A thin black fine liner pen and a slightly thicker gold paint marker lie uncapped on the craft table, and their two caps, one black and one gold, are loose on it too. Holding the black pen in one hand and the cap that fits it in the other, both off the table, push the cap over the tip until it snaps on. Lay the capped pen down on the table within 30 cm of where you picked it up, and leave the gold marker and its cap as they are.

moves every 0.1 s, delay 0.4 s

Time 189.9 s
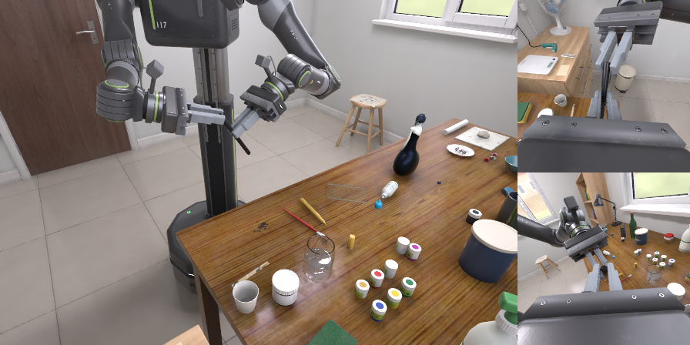C532 R480569412592527529524521405013e407549467 L484581414433552448440503580009e552576505

hold
hold
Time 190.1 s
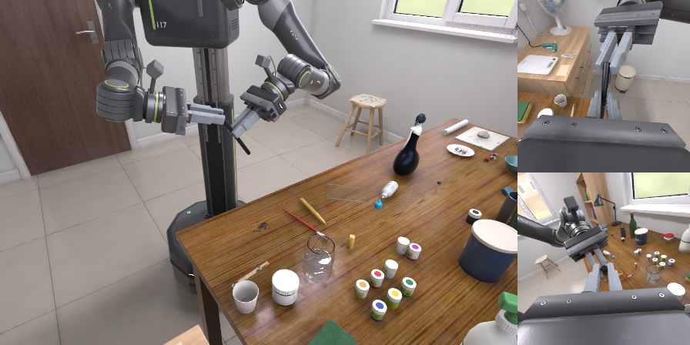C532 R480569412592527529524521405013e407549467 L484581414433552448440503580009e552576505

hold
hold
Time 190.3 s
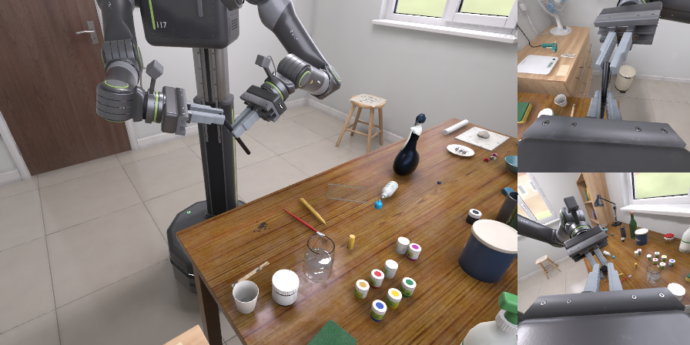C532 R480569412592527529524521405013e407549466 L484580414433552448440503580009e552576505

hold
R496498502
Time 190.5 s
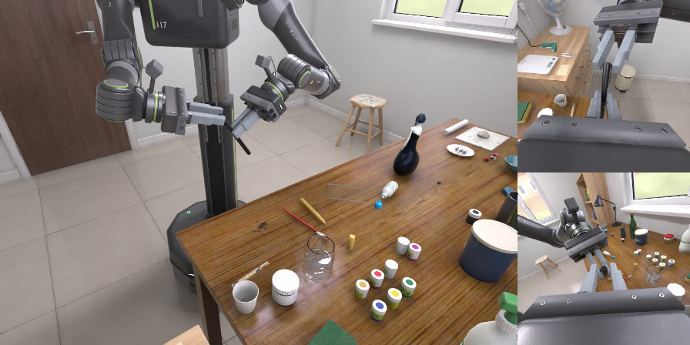C532 R479568412592527529524521405030e407549466 L484581415433552448441503580009e552576505

R491497501
R486495499 L499502501501500499500
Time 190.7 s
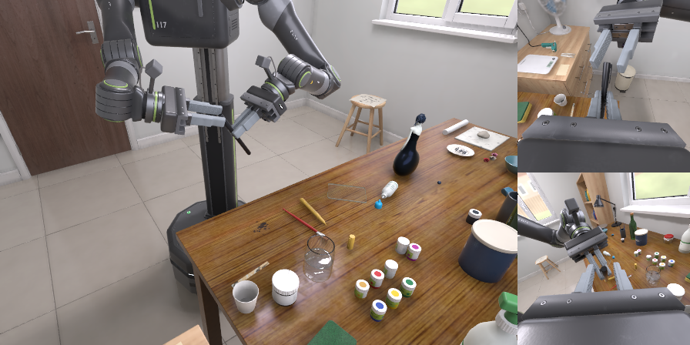C532 R479568412592527529524521405035e407549466 L484581415433552448441503580009e552576505

R481492497 L500508501502500497500
R479490496 L500515501504499494500
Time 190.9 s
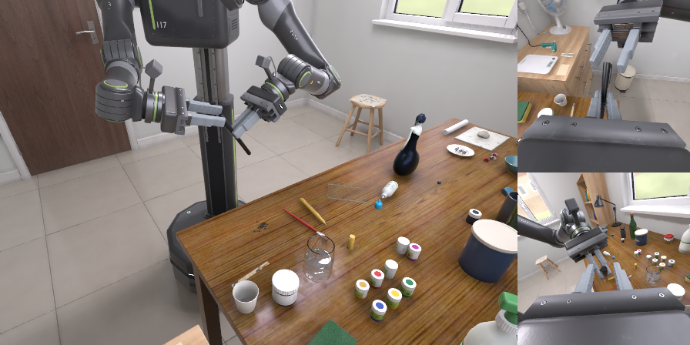C532 R479568412592527529524521405035e407549466 L484581415433552448441503580009e552576505

R480489496 L501523502507499491500
R481488496 L502530502509499489500
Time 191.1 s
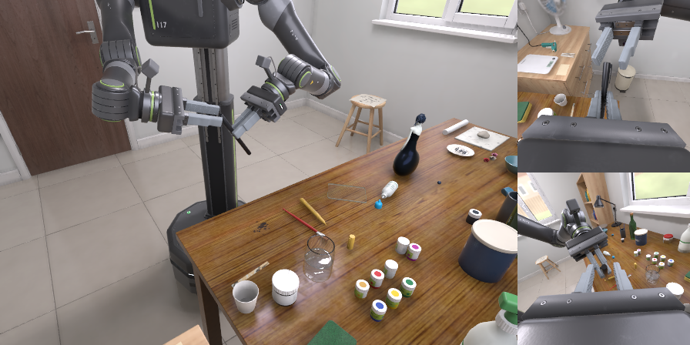C532 R477568411592527529524521405035e406549466 L484581415433553448441503580009e552576505

R482488497 L503535501510499487500
R484489497 L504537501511499486500
